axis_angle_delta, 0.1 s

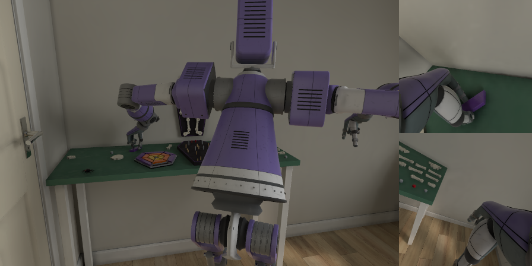R 360 -406 161, 0 0 -100, 98 17 0, 72, tips 15 -12 123, 15 106 124, 6 44 74, -10 40 66. L 392 651 16, 0 1 -100, -12 -99 -1, 10, tips 15 -28 125, 15 -64 126, 6 -43 74, -10 -40 66. Base. Camera -877 -96 469, 93 27 -25, 29 -96 1

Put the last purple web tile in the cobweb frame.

right position: 0.0 0.0 0.0; gripper: 7.2; thumb: 0.0 0.0 0.0; index: 0.0 0.0 0.0; middle: 0.0 0.0 0.0; ring: 0.0 0.0 0.0
left position: 0.0 0.0 0.0; rotation: -0.75 0.60 -0.29 0.1; gripper: 0.0; thumb: 0.1 -1.0 -0.3; index: 0.2 1.0 -0.4; middle: 0.0 0.0 -0.3; ring: 0.0 0.0 -0.3
base: 0.0 0.0 0.0
